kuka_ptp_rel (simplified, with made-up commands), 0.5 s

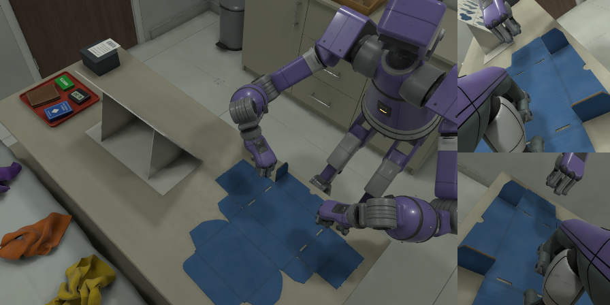R joints 68 33 -24 102 76 -95 -41, 490 -128 92, -1 0 -100, 15 99 0, 6, tips 16 19 106, 20 36 73, 6 44 75, -10 40 66. L joints 68 34 -25 102 78 -93 -41, 489 133 92, -1 -1 -100, -15 99 0, 5, tips 17 -19 106, 20 -35 72, 6 -43 75, -10 -40 66. Torso joints 388. Base. Camera 1120 340 1121, -45 -45 -77, -73 69 3

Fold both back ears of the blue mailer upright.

R: PTP_REL {A1 12.33, A2 -7.37, A3 -3.93, A4 -34.74, A5 -3.45, A6 4.78, A7 -20.49}
R: GRIP(5.9)
L: PTP_REL {A1 11.79, A2 -7.72, A3 -3.69, A4 -34.36, A5 -3.40, A6 4.33, A7 -20.40}
L: GRIP(5.3)
